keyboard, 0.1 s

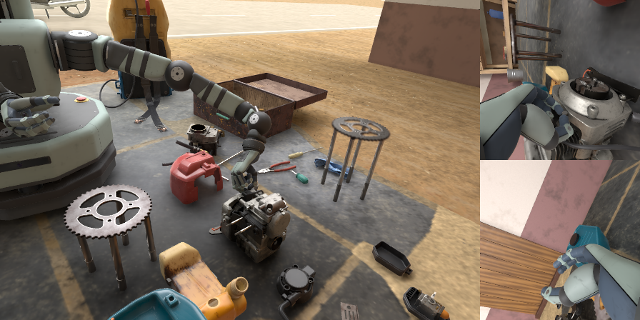R -345 224 528, 96 -29 0, 11 37 -92, 34, tips 13 16 105, 19 63 105, 6 62 105, -9 34 55. L 58 509 688, 36 85 -39, 82 -9 57, 0, tips 15 -31 90, 16 -47 91, 5 -37 57, -8 -35 51. Camera 646, 3 51 86, 100 -6 0

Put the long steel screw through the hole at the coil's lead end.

R> x1 L> a1 w1 k1 l1
